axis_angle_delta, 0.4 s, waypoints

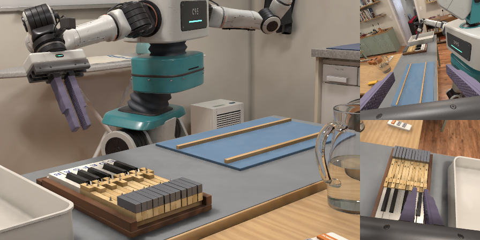R 263 -814 168, 53 -22 -82, -38 -92 1, 16. L 382 221 466, -12 -92 -38, -97 18 -13, 128. Base. Camera 970 -1731 423, -45 87 -22, 89 45 -3

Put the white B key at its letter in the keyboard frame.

right position: -2.8 3.3 2.8; rotation: 0.99 0.14 0.00 0.5
left position: 0.0 0.0 0.0
base: 0.0 0.0 0.0
